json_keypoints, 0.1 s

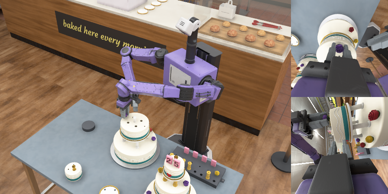R 461 -42 941, 52 85 0, 0 0 -100, 22. L 580 15 989, 0 0 -100, -95 -32 0, 26. Base. Camera 1330 1168 2202, -48 -62 -62, -79 61 1
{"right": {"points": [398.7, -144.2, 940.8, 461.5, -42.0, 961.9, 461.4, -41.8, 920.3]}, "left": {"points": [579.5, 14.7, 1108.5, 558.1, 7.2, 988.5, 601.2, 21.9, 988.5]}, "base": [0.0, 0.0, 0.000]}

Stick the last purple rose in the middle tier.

{"left": {"points": [579.8, 15.4, 1101.1, 570.2, 11.1, 981.2, 589.2, 17.7, 981.1]}}
